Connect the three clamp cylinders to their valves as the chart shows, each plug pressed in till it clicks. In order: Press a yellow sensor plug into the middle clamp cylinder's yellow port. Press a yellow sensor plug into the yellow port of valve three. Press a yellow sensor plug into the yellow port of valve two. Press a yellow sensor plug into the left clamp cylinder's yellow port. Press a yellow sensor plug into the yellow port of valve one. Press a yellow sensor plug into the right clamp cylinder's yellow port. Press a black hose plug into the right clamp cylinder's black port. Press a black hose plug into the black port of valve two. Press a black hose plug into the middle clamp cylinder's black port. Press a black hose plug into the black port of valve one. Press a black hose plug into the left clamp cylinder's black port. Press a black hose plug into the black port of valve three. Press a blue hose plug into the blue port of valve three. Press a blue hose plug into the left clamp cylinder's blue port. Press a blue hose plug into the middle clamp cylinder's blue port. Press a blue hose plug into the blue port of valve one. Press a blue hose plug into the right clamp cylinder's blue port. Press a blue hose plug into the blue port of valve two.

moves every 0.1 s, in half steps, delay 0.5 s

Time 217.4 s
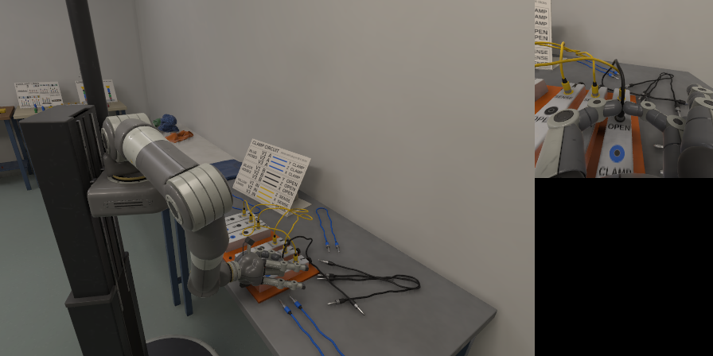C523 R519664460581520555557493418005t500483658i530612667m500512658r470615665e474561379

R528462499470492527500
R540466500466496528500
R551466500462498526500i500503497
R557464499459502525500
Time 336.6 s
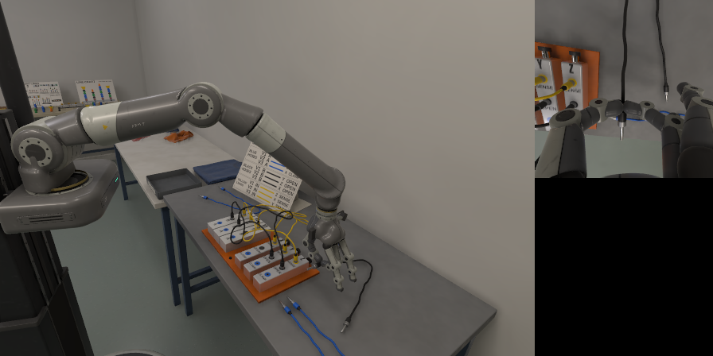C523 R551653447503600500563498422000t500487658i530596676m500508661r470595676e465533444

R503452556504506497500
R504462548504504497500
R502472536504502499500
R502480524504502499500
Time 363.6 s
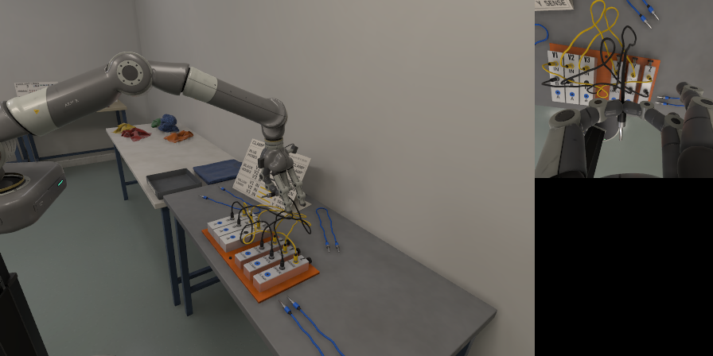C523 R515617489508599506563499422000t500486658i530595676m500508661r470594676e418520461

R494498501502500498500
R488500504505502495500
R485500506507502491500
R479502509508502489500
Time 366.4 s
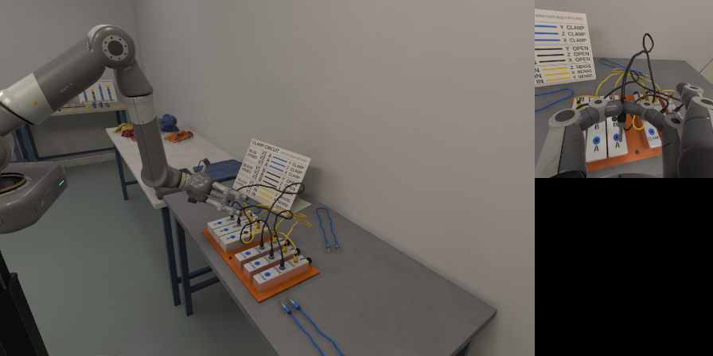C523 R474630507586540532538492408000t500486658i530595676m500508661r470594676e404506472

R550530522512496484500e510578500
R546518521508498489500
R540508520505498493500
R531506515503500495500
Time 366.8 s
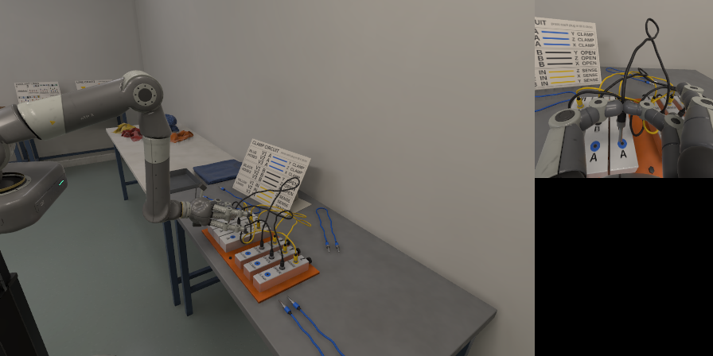C523 R476648509588521543544497410000t500486658i530595676m500508661r470594676e417535474

R518502509
hold
R502498500500500500500
hold
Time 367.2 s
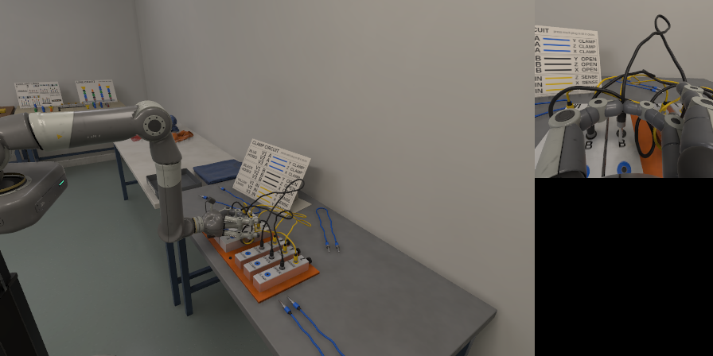C523 R486656514588506547547500412000t500486658i530595676m500508661r470594676e421553473

hold
hold
R500500500
hold
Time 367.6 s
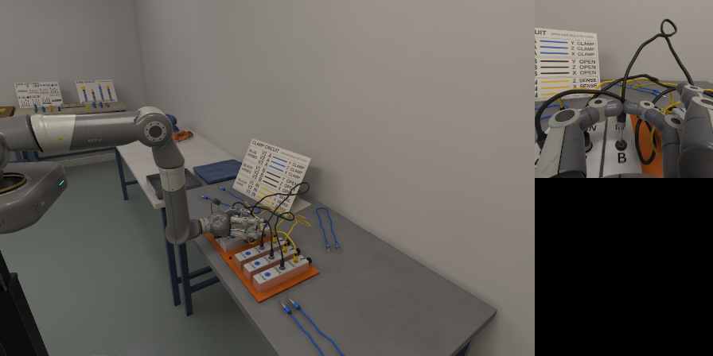C523 R490656516588503547547500412000t500486658i530595676m500508661r470594676e421556473

hold
hold
hold
hold
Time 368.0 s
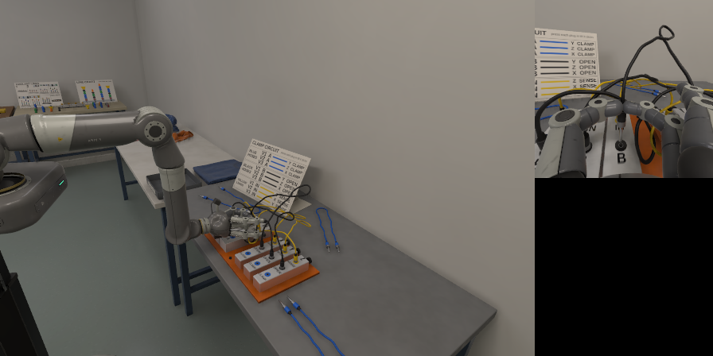C523 R491656516588503547547500412000t500486658i530595676m500508661r470594676e421556473

hold
hold
hold
R500502500
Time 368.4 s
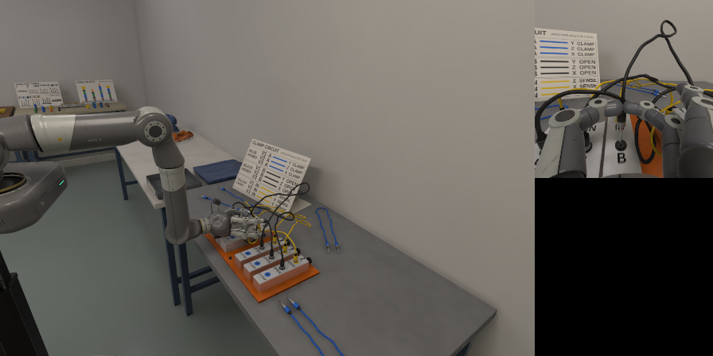C523 R491656516588503547547500412000t500486658i530595676m500508661r470594676e421556473

R500506500500500498500
R502510500
R502512498
R500510498
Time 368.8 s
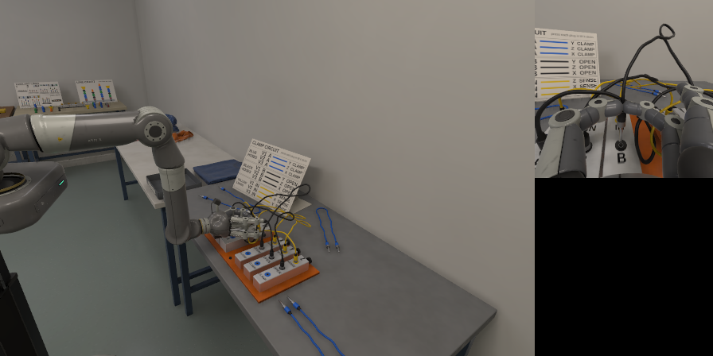C523 R491656516588503547547500412000t500486658i530595676m500508661r470594676e421556473

R498510498
R498508498
R495506497
R491502495
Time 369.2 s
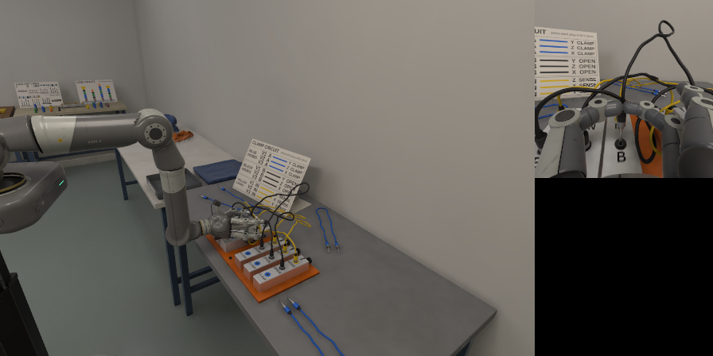C523 R491658516588503547547500412000t500486658i530595676m500508661r470594676e421558473

R489502494
R489504494500498500500
R489504494
R487502492
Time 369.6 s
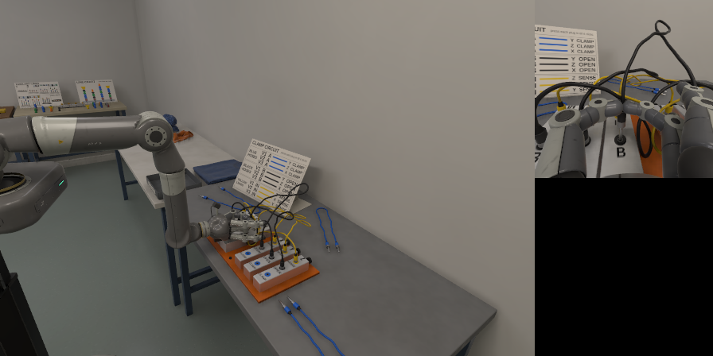C523 R490660515588503547547500412000t500486658i530595676m500508661r470594676e421560473

R487502492
R489502494
R491504493
R491506493496500503500
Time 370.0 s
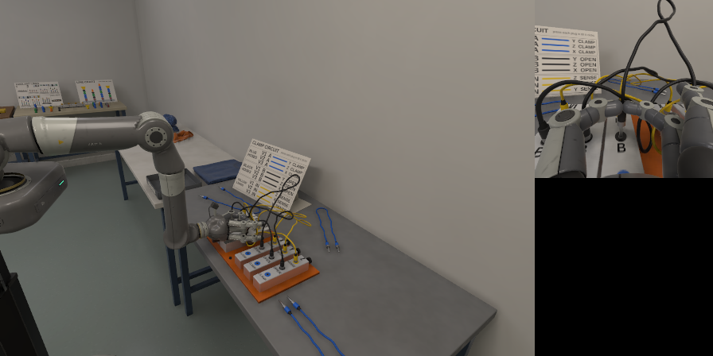C523 R489659515588502548548500412000t500486658i530595676m500508661r470594676e421560472

R493508495495500505500
R496510499495500505500e494494515
R495512497495500505500
R495514497493502505500
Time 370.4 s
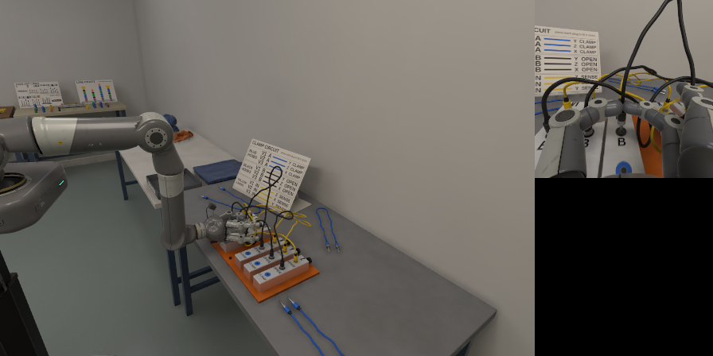C523 R486660514588502548548500412000t500486658i530595676m500508661r470594676e422560471

R495514497493502505500
R495514497493500505500
R495516497493500507500
R495518497493500507500
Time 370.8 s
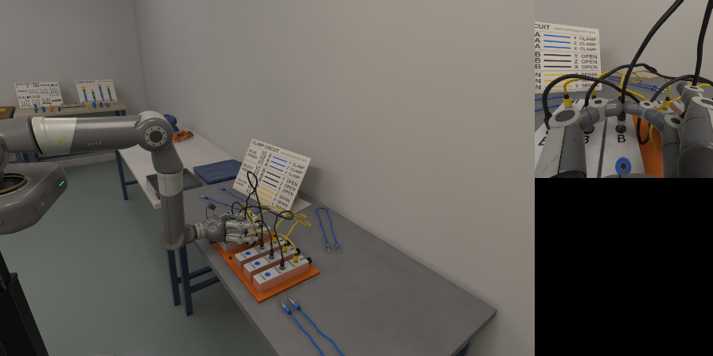C523 R486661513588504548548498412000t500486659i530595676m500508661r470594676e421559472

R495518495493500507500
R495518497493500505500
R495518497493502505500
R495518497493502507500
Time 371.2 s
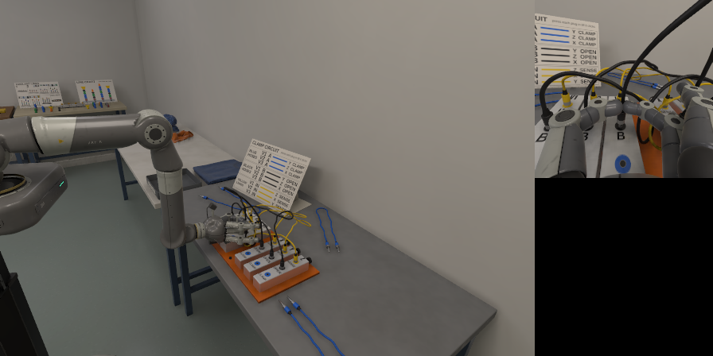C523 R486662513588508547548496412000t500486659i530595676m500508661r470594676e420558474

R495518497495500507500
R495516497495500505500
hold
hold
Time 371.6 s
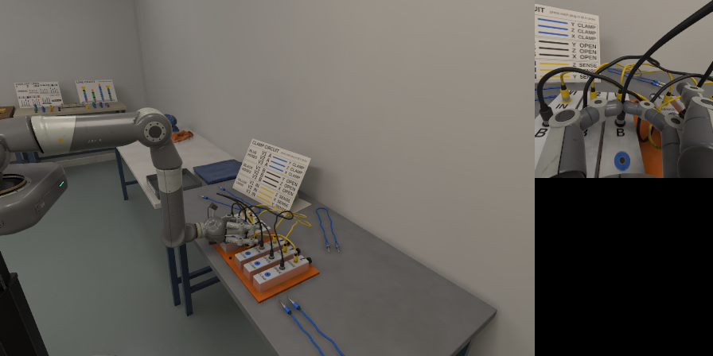C523 R486664513588512547548493412000t500486659i530595676m500508661r470594676e420557475

hold
hold
hold
hold
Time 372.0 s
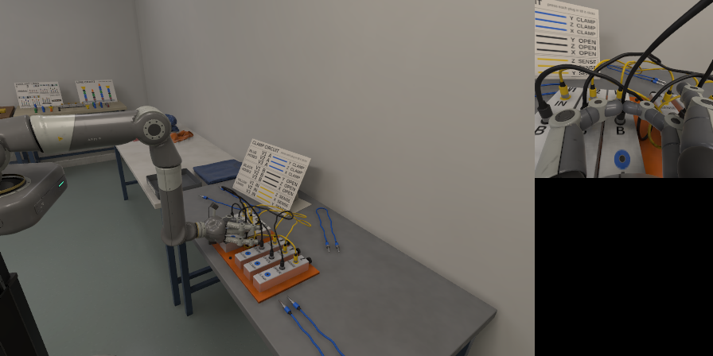C523 R486665514587515546548492412000t500486659i530595676m500508661r470594676e419556476

hold
hold
R498508498498500502500i500501500m500474481r500502499
R498498498500500500500t500509493i500510495m500485489r500511495
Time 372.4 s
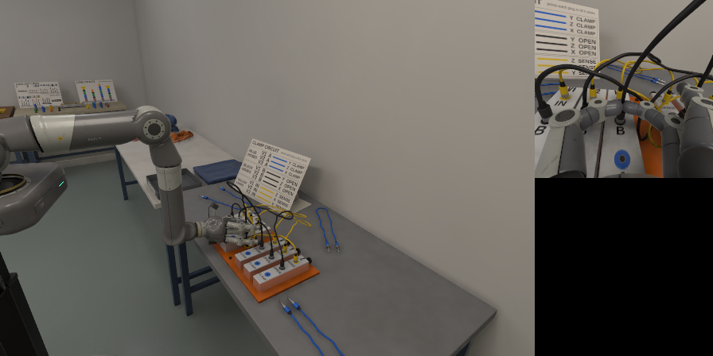C523 R486665514587515546548492412000t500486659i530595676m500508661r470594676e419556477

R491494493499500504500t500497498i500520489m500503496r500517491
R478488487496500511500t500490501i500522486m500514499r500522486
R459476474491500520500t500488501i500519487m500516499r500520487e489432508
R450466468490502526500t500491500i500517486m500513502r500516488e483406507
R443458461491506534500i500509492m500505501e475382498
